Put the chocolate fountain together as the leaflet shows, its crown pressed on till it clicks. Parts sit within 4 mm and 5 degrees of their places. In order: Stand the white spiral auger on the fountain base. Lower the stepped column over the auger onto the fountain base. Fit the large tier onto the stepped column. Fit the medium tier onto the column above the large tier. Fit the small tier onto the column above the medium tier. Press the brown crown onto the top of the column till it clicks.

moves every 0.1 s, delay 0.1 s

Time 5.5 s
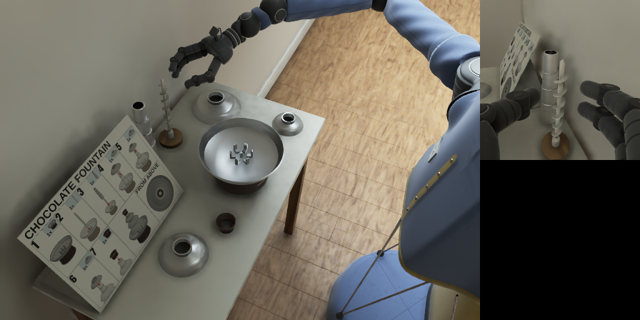C550 R456736524425526440437500578049t500463677i515535678m485535678e624721614

hold
hold
R501497497
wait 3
R494507495t500502500i500499500m500499500
R487514490t500506499i500496500m500496500
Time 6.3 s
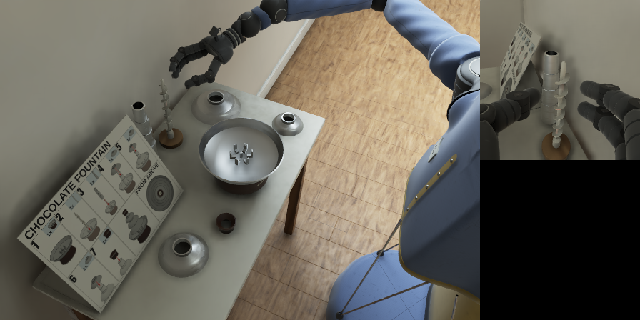C550 R457736524425526440437500578049t500463677i515535678m485535678e624721614

R484516487t500505500i500495500m500495500
R483514486t500504500
R484509485t500504500
R485505485t500501500
R488501488t500504499i500497499m500497499
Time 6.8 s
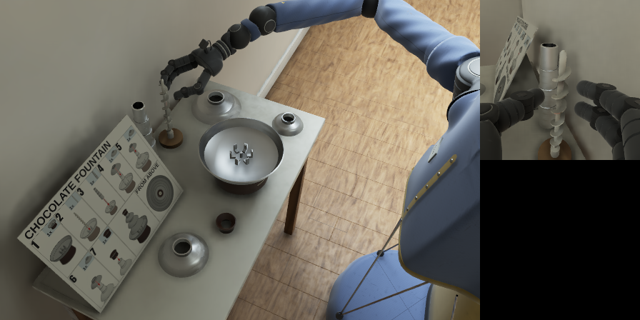C550 R448743518425526439437500578039t500469676i515530678m485530678e614726611

R491499491t500499500i500499500m500499500
R496498495
hold
hold
Rt500504500i500496500m500496500
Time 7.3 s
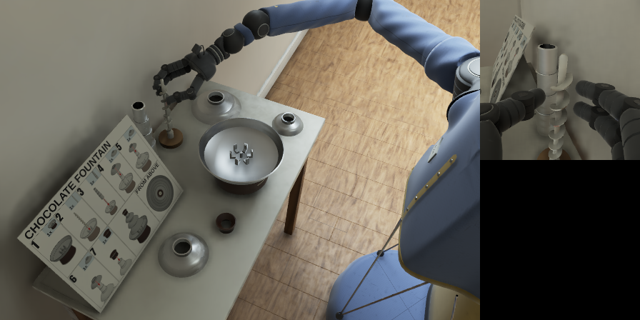C550 R444744514425526440437500578037t500469676i515529678m485529678e609727609

R500499498
Rt500504500i500496500m500496500
Rt500504500i500496500m500496500
Rt500504500i500496500m500496500
Rt500504500i500496500m500496500
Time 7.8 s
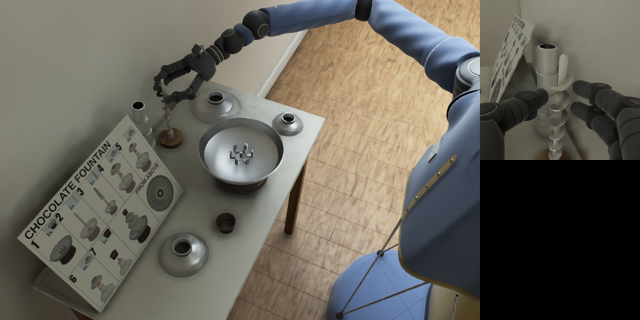C550 R443744514425526440437500578027t500474676i515524678m485524678e609727609

Rt500504500i500496500m500496500
Rt500504500i500496500m500496500
Rt500504500i500496500m500496500
Rt500504500i500496500m500496500
Rt500504500i500496500m500496500
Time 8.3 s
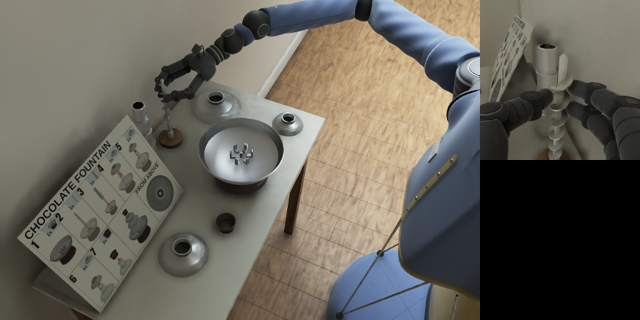C550 R444744514425526440437500578016t500480676i515519678m485519678e609727609

Rt500504500i500496500m500496500
Rt500504500i500496500m500496500
Rt500504500i500496500m500496500
Rt500504500i500496500m500496500
Rt500499500i500495500m500501500
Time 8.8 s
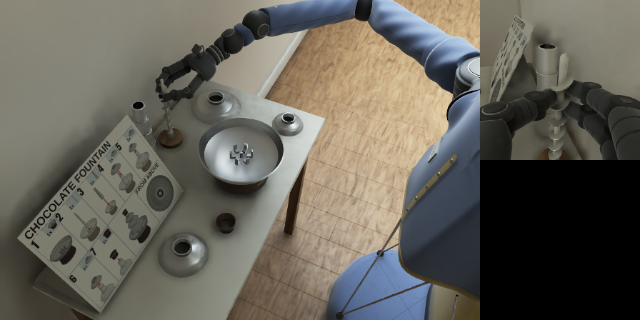C550 R444744514425526440437500578006t500485677i515514678m485514678e609727609

Rt500503499i500498499m500497499
Rt500508496i500495497m500494497
Rt500513494i500493496m500491496
Rm500492497
Rt500511496m500492497
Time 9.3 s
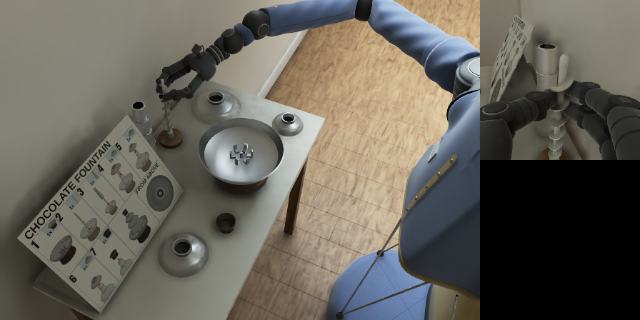C550 R444744514425526440437500578003t500487676i515512677m485513677e609727609

Rt500510496
hold
hold
R501490499
R501480499
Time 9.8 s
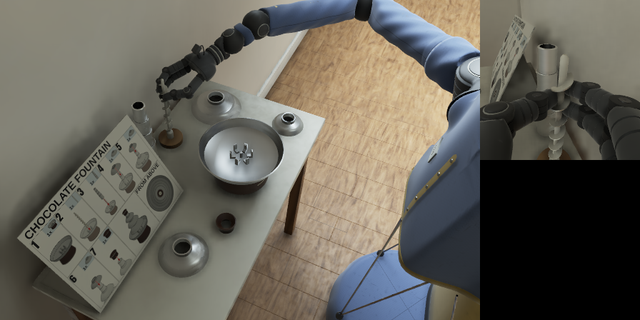C550 R444744514425526440437500578003t500487676i515512677m485513678e609727609

R501471498500499500500
R504467497500497500500
R513469491500492500500
R522471486501485500500
R527476483501482500500
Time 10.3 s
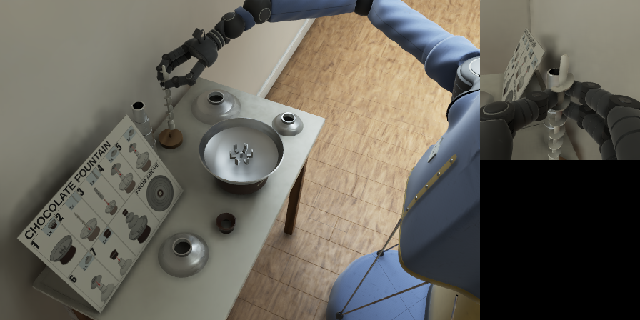C550 R447729512430525433431500572003t500487676i515512677m485513678e608722609

R527480482500481500500
R527482482500481500500
R527482482500480500500
R527482481500480500500e490487496
R527483481500480500500
